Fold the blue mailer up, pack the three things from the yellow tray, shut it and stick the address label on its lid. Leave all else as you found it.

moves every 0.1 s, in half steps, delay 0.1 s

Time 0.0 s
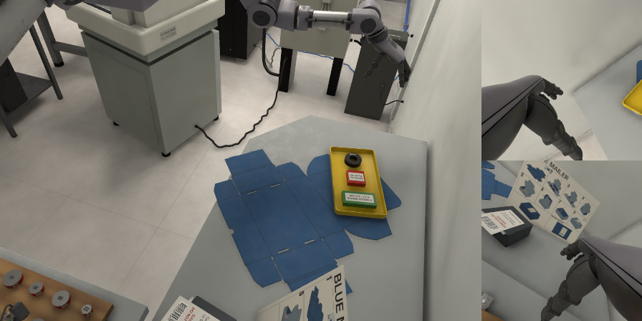C545 R429678286500600500594500465096t515488623i526605624m505606625r484606622l460602603e387581352 L621666514500600500406500535096t515512623i526395624m505394625r484394622l460398603e518614529

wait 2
Lr501511501l500502501
Lr504542494l505524507
Lr505563467l511553495
Lr504552447l512561467
Lr501523457l507539453
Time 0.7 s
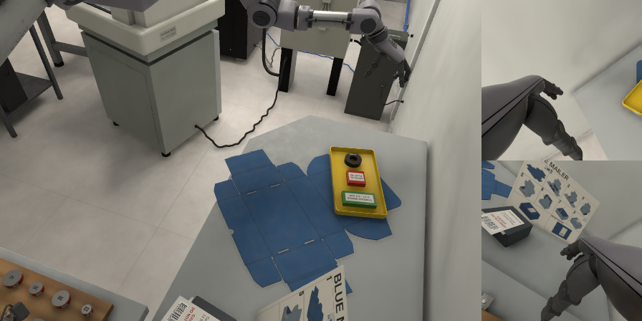C545 R429678286500600500594500465096t515488623i526605624m505606625r484606622l460602603e387581352 L620666514500600500406500535096t515512623i526395624m505394625r488436614l466424610e518614529

Lr500504478l502511465
Lr500501493l499498485
Lr500500495l500499494
R503500499
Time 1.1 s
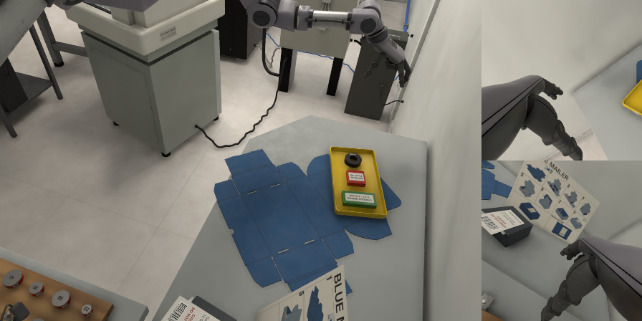C545 R429678286500600500594500465096t515488623i526605624m505606625r484606622l460602603e387581352 L620666514500600500406500535096t515512623i526395624m505394625r489461570l473462563e518614529

R508498498496500498500 Lr500499498
R519498494493498496500
R530496491488498493500
R540494490484498491500
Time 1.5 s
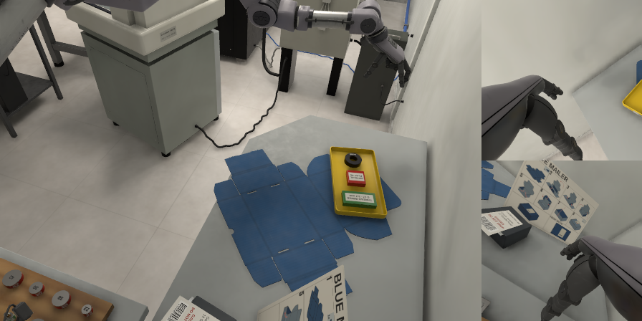C545 R431678285501600497594498465096t515488623i526605624m505606625r484606622l460602603e387582352 L620666514500600500406500535096t515512623i526395624m505394625r489460566l473462560e518614529

R547494489480498491500
R556492490478500490500
R557494492479502493500
R556498498481502497500
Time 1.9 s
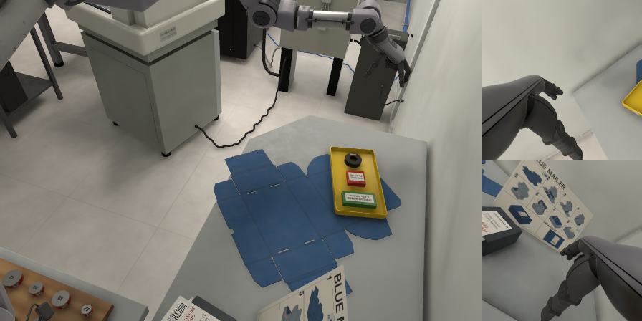C545 R441676283508598483594487467096t515488623i526605624m505606625r484606622l460602603e387583353 L620666514500600500406500535096t515512623i526395624m505394625r489460566l473462560e518614529

R556502510484502500500
R556506524488500505500
R553514540494498511500e501514510
R554520559501492514500
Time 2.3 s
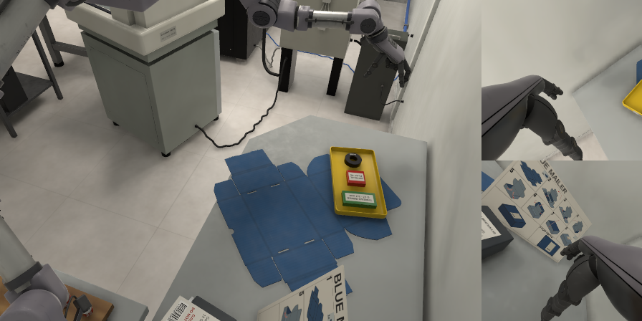C545 R454677284507596472593483468096t515488623i526605624m505606625r484606622l460602603e387587355 L621666514500600500406500535096t515512623i526395624m505394625r489460566l473462560e518614529

R557524584509482516500
R559520605516474516500
R558514627521464516500
R558504644523454512500
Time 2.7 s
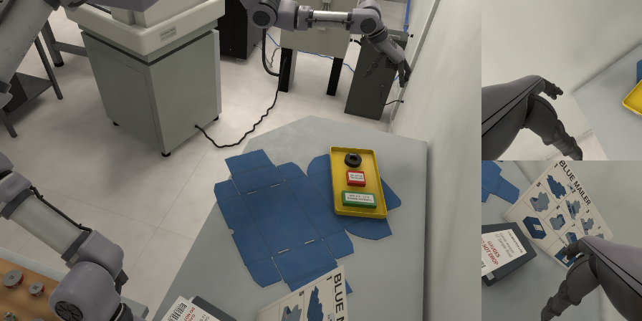C545 R466682303499598478598496479096t515488623i526605624m505606625r484606622l460602603e388591358 L620666514500600500406500535096t515512623i526395624m505394625r489460566l473462560e518614529

R560490658527446505500
R556476665530438500500
R548462663528434495500
R539448658525434488500
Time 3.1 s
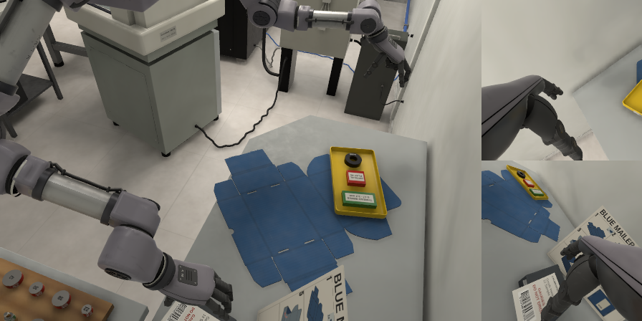C545 R479680337499600496598502519096t515488623i526605624m505606625r484606622l460602603e389594361 L621666514500600500406500535096t515512623i526395624m505394625r489460566l473462560e518614529

R529442648523436483500
R519438636522438480500
R512438616521444478500
R505446591518454480500
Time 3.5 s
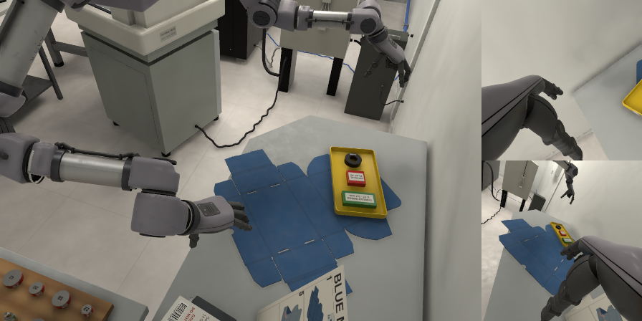C545 R486667371509599514576484563096t515488623i526605624m505606625r484606622l460602603e390597363 L620666514500600500406500535096t515512623i526395624m505394625r489460566l473462560e518614529

R500456571514464483500
R500466555510472485500
R499478531508484490500
R498490512505494496500
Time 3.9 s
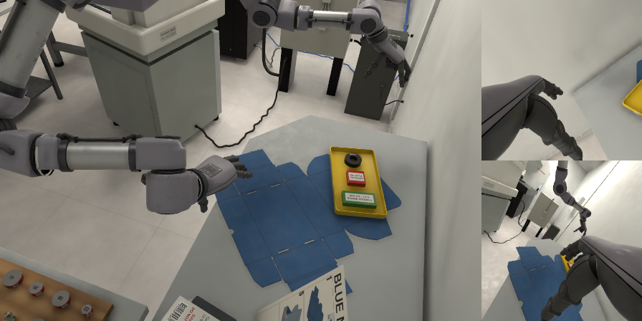C545 R487657389517595527551468580096t515488623i526605624m505606625r484606622l460602603e391599364 L621666514500600500406500535096t515512623i526395624m505394625r489460566l473462560e518614529

hold
hold
R501502498
hold
L501490473501496498500t500497501i500503501m500504500
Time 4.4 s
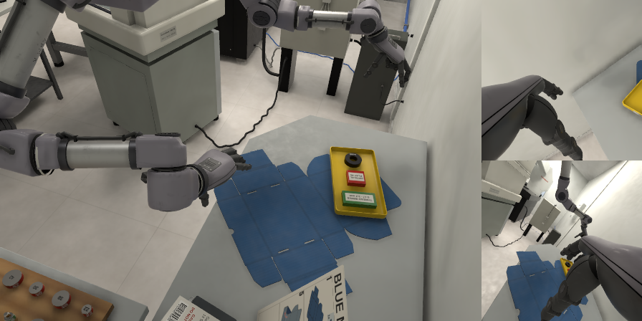C545 R486655391518594530548465581096t515488623i526605624m505606625r484606622l460602603e391598363 L620666514500600500406500535096t515512623i526395624m505394625r489460566l473462560e518614529

L502478430503490499500t500493501i499507501m500507500
L503470399501486498500t500490501i499510501m500510500
L505468395499482497500t500489501i499510500m500511500
L507468399497478496500t500490500i499510500m500511500
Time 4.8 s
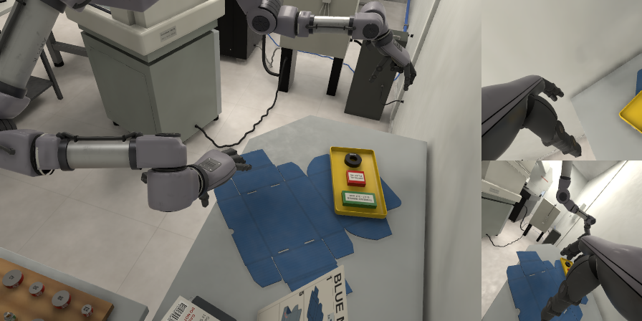C545 R487656391518594529548466581096t515488623i526605624m505606625r484606622l460602603e391598363 L621662501501600501404501529089t515505624i525402626m505401625r489460566l473462560e517615519

L508470397496478498500t500489500i499510500m500511500
L506468396497478501500t500489500i499511500m500511500
L504466397497478501500t500489500i499510500m500511500
L500464400499478502500t500489500i499510500m500511500
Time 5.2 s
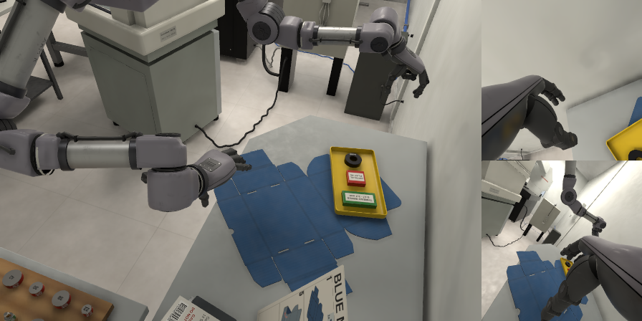C545 R487656391518594529548466581096t515488623i526605624m505606625r484606622l460602603e391598363 L622655478502600499401502512063t515492625i524415626m505414625r489460566l473462560e518613499

L495460401503478504500t500490500i499510500m500511500
L496468425504484505500t500491500i499511500m500511500
L499486465t500491500i499506500m500505500
Lt500497500i500504500m500504500
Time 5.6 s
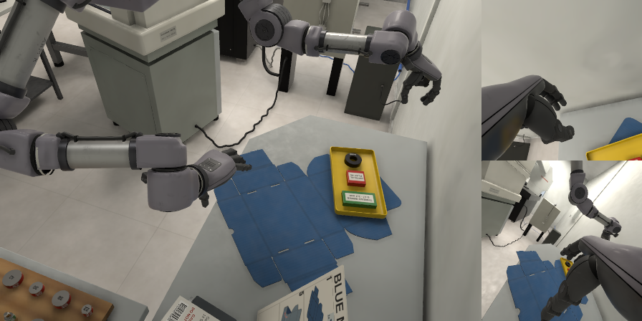C545 R487656391518594529548466581096t515488623i526605624m505606625r484606622l460602603e391598363 L622647458500600500400500497037t515480625i523428626m505428625r489460566l473462560e520605482

Lt500496500
Rt504500500i500503499m500503500r500503499l500502499 L500500500t500496499i500504499m500504499r500500499l500500499
Rt514506501i501506498m500513497r499512495l499504497 Lt500498500i500502500m500501500
Rt514507501r499512495 Li500500499
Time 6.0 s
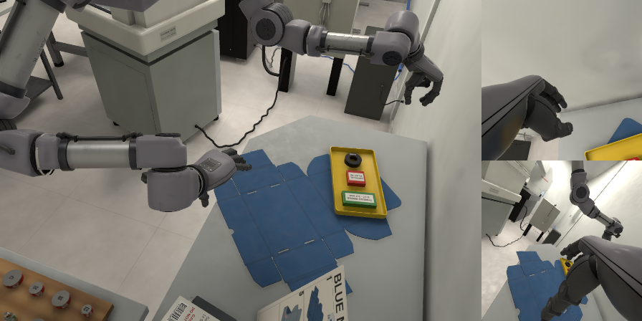C545 R487656391518594530548466581096t516488623i526606624m505607625r484607622l460602603e391598363 L622647458500600500400500497027t515475625i522432626m505432625r489460566l473462560e520605482

Rt514509500i501505498m500513496r499512495l499504497 Li500499500
Rt514506499i501505498m500512495r499512494 Li500499500m500499500r500500501l500500501
Rt513503498i501505498m500512495r499511493
Rt513501497i501505497m500512493r499511493
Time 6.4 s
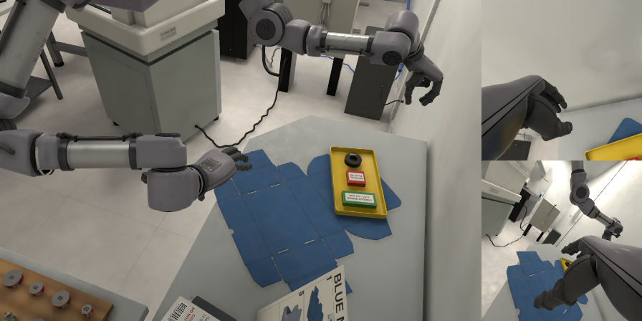C545 R487656391518594530548466581096t534497624i527612622m505623621r482622615l460604602e391598363 L622647458500600500400500497027t515474625i522432625m505433625r489460566l473462559e520605482

Rt513501497i501505497m500512493r499511492
Rt513501496i501505497m500511493r499508494
Rt513501496i501508495m500508495r499507494
Rt512498495i501508495m500506496
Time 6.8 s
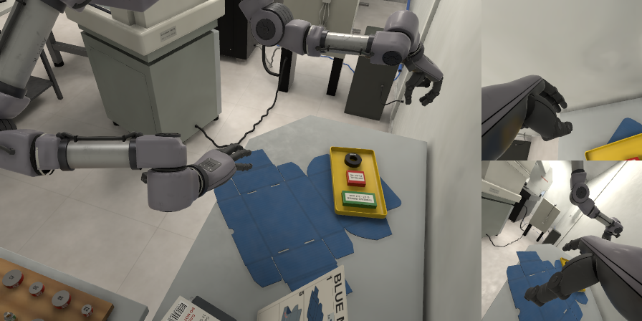C545 R487656391518594530548466581096t551498620i527618618m505639613r481636606l460604602e391598363 L622647458500600500400500497027t515474625i522432625m505432625r489460566l473462560e520605482

Rt512497494i501508494m500505497
Rt512496494i501508494
Rt512497493i501508493m500504497
R524504490496506500500t512498493i501510492m500504497l499504497 L500496496
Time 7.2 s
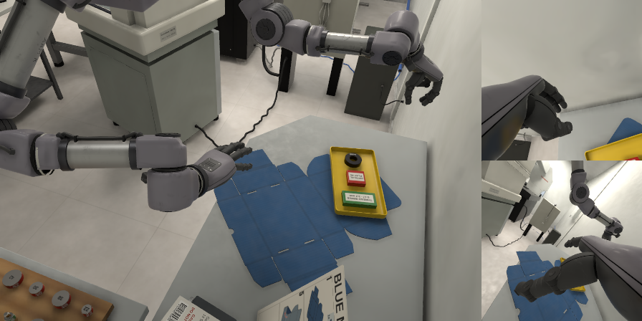C545 R487656391518594530548466581096t566496613i528628612m505646608r480640602l460604602e391598363 L622647458500600500400500497027t515474625i522432625m505432625r489460566l473462560e520605482

R559512475487516500500t511499492i501509492 L502488488500502500500
R582514467485524499500t511499492m500503498 L505482482500504500500
R588508464484526500500t511499491m500503497 L503482481500504500500
R590502460486526501500t511499491m500503497 L502482480500504500500
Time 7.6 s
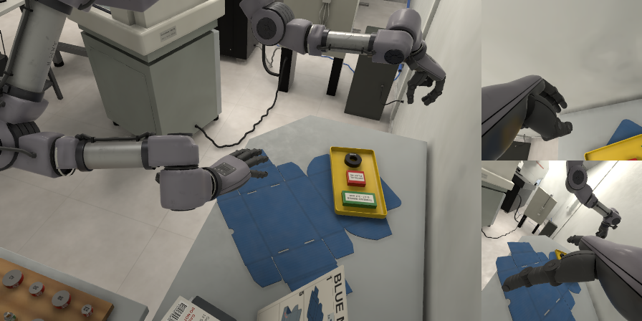C545 R497658386521596521556471577096t581493604i530639602m505650605r480640602l460605601e398608371 L622644456500600500400500498027t515474625i522432625m505432625r489460566l473462560e521604480

R591498463487524502500t510503492 L505480482500504500500
R593492464487522502500t510505492l499504497 L505480482
R592488466489522503500t509508492 L503480481500504500500
R591486470493520505500t508508492 L502480480
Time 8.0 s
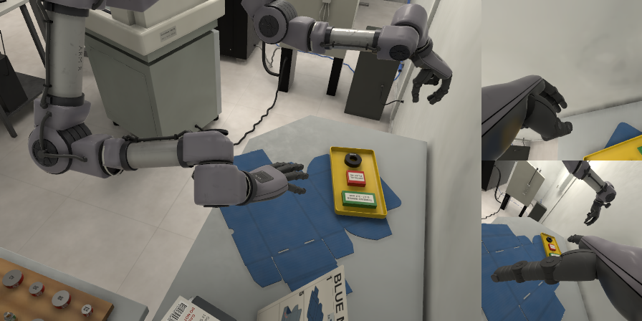C545 R517658377521597508570479568096t595495594i530639602m505653602r480640602l459606601e416620381 L623640452500600500400500501027t515474625i522432625m505432625r489460566l473462560e522601478

R596482475494518506500t508507491l499504497 L502480480500504500500
R596476479496514507500t508503489 L503480481500504500500
R595474486498512508500t508501488 L503480481500504500500
R594470494498508508500t508501488l499504497 L502480483
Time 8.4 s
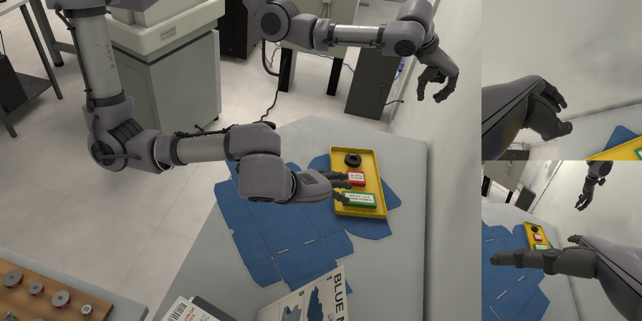C545 R537654371517599502579485559096t605504582i530639602m505653602r480640602l459608599e440623388 L623636447500600500400500504027t515474625i522432625m505432625r489460566l473462560e523599476

R591466504497504510500t507502488 L501482485500504500500
R592462511498500512500t506504488l499503497 L501482485
R590456519498498512500t505508490l499503497 L501482485500504500500
R582452529498494512500t504509490l499503497 L501484485
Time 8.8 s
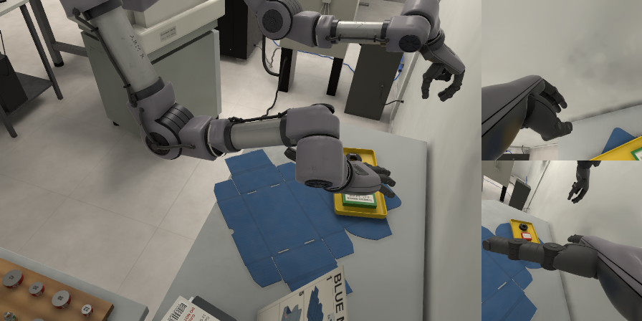C545 R558647371509600501582492556096t615506567i530639602m505653602r480640602l458612596e467618393 L624632444500600500400500507027t515474625i522432625m505432625r489460566l473462560e525596473

R577450538498492512500t504508489l499503497 L500486487500502500500
R553462529497492510500t503510490l499503497 L502488492
R523482512t501513491l499503497
R501498503500500500500t500513492
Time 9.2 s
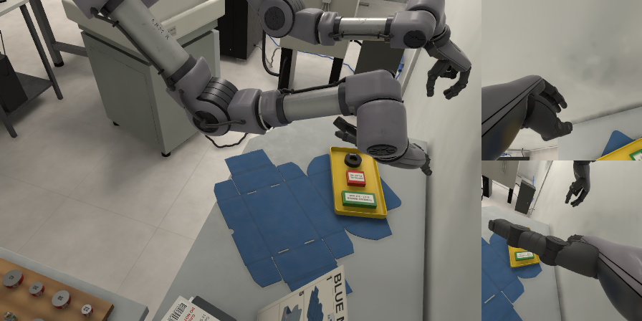C545 R573638377501600500580499560096t619516556i530639602m505653602r480640602l458611597e487607397 L624629441500600500400500508027t515474625i522432625m505432625r489460566l473462560e525594472

L498502499
hold
R501500498 B496499500
B485498499
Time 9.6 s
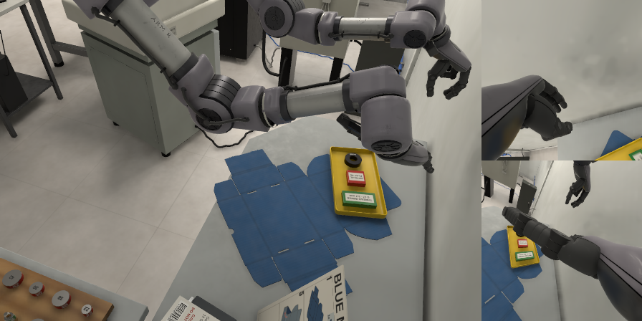C545 R573637378499600500580501560096t620530546i530639602m505653602r480640602l458612596e488607398 L624628441500600500400500508027t515474625i522432625m505432625r489460566l473462560e525594472

B471496498
B459495497
Rl499503497 B449494497
B444493497
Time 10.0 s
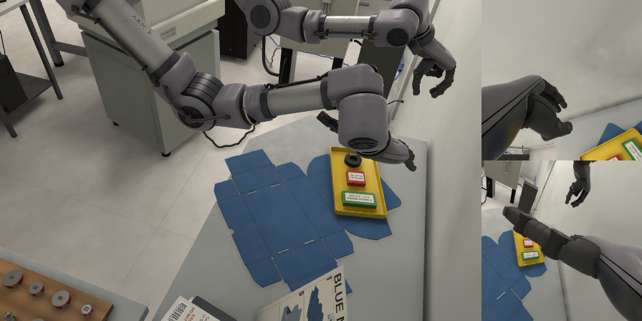C545 R562637380499600500580501560096t620530546i530639602m505653602r480640602l458612596e476607400 L613628442500600500400500509027t515474625i522432625m505432625r489460566l473462560e514594474

B443492497
B444492497
B450493497
B461495497
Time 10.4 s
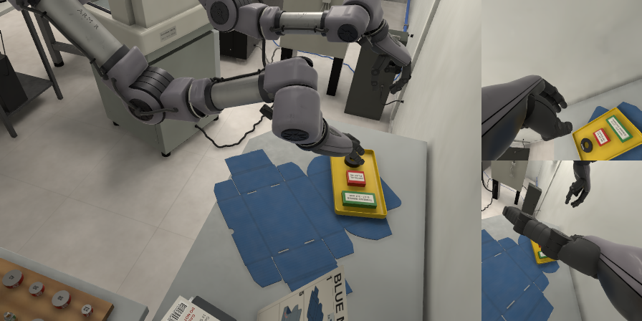C545 R536637384500600500581501559096t620530546i530639602m505653602r480640602l458612596e451607405 L588628447500600500400500510027t515474625i522432625m505432625r489460566l473462560e490594479

B473497498
B488498499
hold
Rl499503497
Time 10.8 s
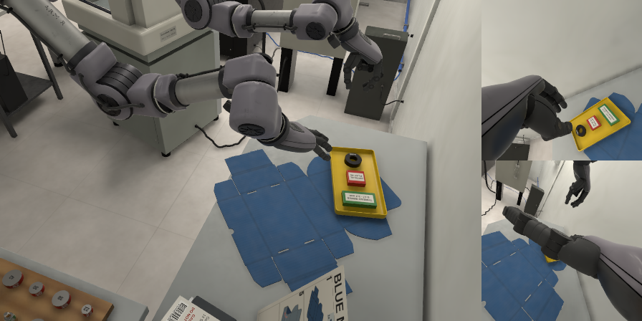C545 R523637387500600500581500559096t620530546i530639602m505653602r480640602l458612596e438607408 L575629449500600500401500510027t515474625i522432625m505432625r489460566l473462560e477594482

hold
hold
hold
hold
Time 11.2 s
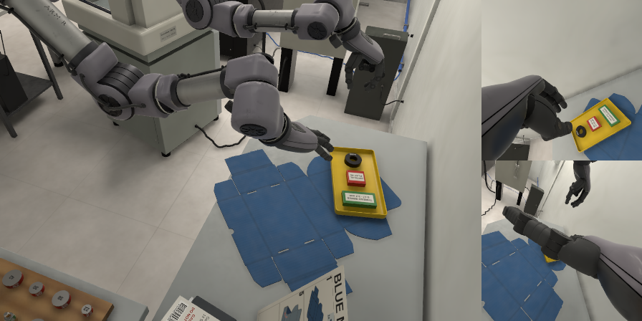C545 R524637387500600500581500559096t620530546i530639602m505653602r480640602l458612596e438607408 L575628449500600500401500510027t515474625i522432625m505432625r489460566l473462560e477594482

hold
R500506500l499503497 L500506500
R500514500e500514500 L500514500e500514500
R500522500e500524500 L500522500e500524500
R500528500l499503497e500532500 L500528500e500532500
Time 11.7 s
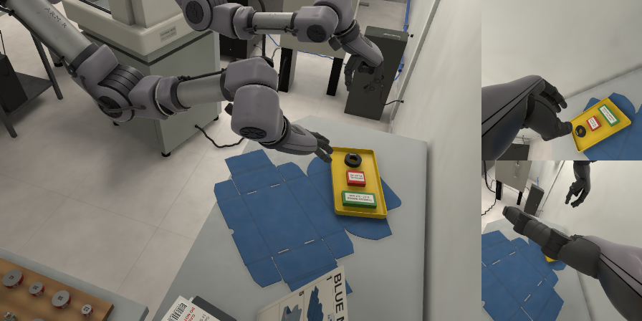C545 R524639387500600500581501559096t620530546i530639602m505653602r480640602l458613596e438608408 L575631449500600500401500510027t515474625i522432625m505432625r489460566l473462560e477595482

R500532500e500536500 L500532500e500536500
R500542500e500540500 L500542500e500540500
R500550500l499503497e497542501 L500550500e499542502
R500548500e497542501 L500548500e499542502
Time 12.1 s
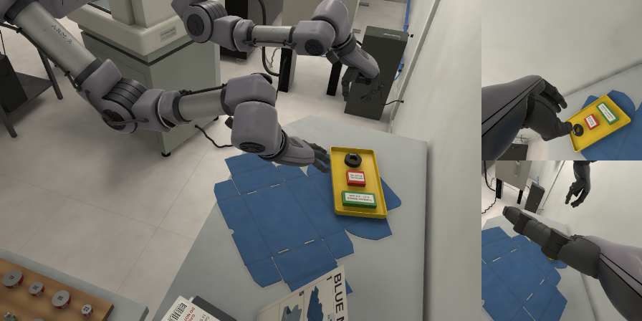C545 R523648387499600500581501559096t620530546i530639602m505653602r480640602l458613595e438616408 L575639449500600500401500510027t515474625i522432625m505432625r489460566l473462560e477603482

R500546500l499503497e497542501 L500546500e499542502
R500540500l499503497e500540500 L500540500e500540500
R500540500e500542500 L500540500e500542500
R500540500l499503497e500542500 L500540500e500542500
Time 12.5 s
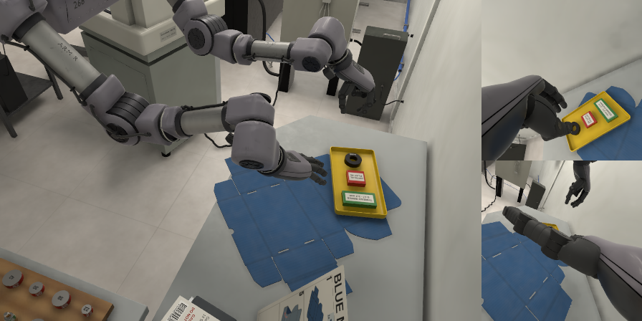C545 R524658387500600500581500559096t620530546i530639602m505653602r480640602l458614594e438625408 L575649449500600500401500510027t515474625i522432625m505432625r489460566l473462560e477612482

R500542500l499503497e500542500 L500542500e500542500
R500542500l499503497e500542500 L500542500e500540500
R500542500l499503497e500542500 L500540500e500542500
R500540500l499503497e500540500 L500540500e500540500
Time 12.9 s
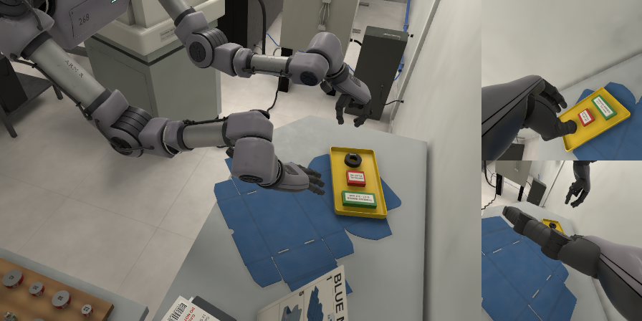C545 R524667387500600500581500559096t620530546i530639602m505653602r480640602l457617592e438634408 L575659449500600500401500510027t515474625i522432625m505432625r489460566l473462560e477622482

R500540500l499503497e500540500 L500540500e500540500
R500538500l499503497e500540500 L500538500e500540500
R500540500l499503497e500540500 L500540500e500540500
R500540500l499503496e500540500 L500540500e500540500
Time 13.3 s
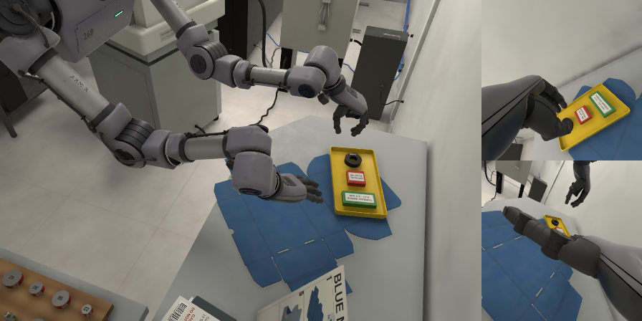C545 R524676387500600500581501559096t620530546i530639602m505653602r480640602l456620588e438643408 L575667449500600500401500510027t515474625i522432625m505432625r489460566l473462560e477631482

R500540500e500542500 L500540500e500540500
R500540500e500540500 L500540500e500540500
R500538500l500499500e500540500 L500538500e500540500
R500540500l500499500e500540500 L500540500e500540500
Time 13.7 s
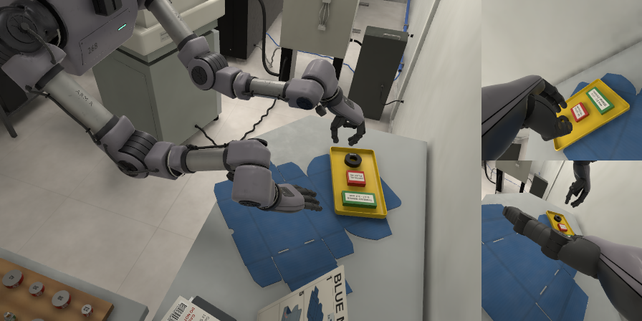C545 R524685387500600500581500559096t620530546i530639602m505653602r480640602l456623585e438652408 L575677449500600500401500510027t515474625i522432625m505432625r489460566l473462560e477640482

R500542500e500542500 L500542500e500540500
R500542500e500542500 L500542500e500542500
R500538500l500500501e500540500 L500538500e500540500
R500538500e500540500 L500538500e500540500
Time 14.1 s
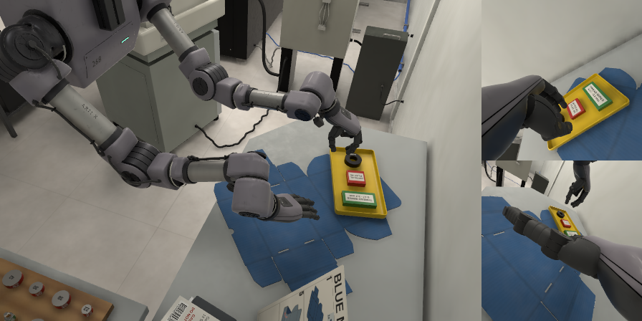C545 R524694387500600500581500559096t620530546i530639602m505653602r480640602l456622585e438661408 L575686449500600500401500510027t515474625i522432625m505432625r489460566l473462560e477649482

R500540500l500500501e500540500 L500540500e500540500
R500542500e500542500 L500540500e500540500
R500540500l500500499e500540500 L500540500e500540500
R500540500e500542500 L500540500e500540500
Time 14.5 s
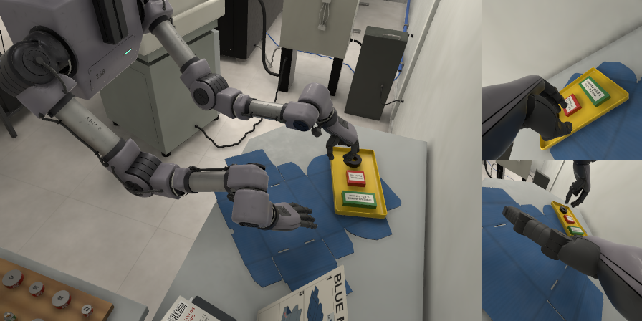C545 R524703387500600500581500559096t620530546i530639602m505653602r480640602l456622586e438670408 L575694449500600500401500510027t515474625i522432625m505432625r489460566l473462560e477658482

R500540500e500540500 L500540500e500540500
R500536500e500540500 L500536500e500538500
R500530500e502540501 L500530500e501538498
R500522500l500500501e503532499 L500522500e501530498
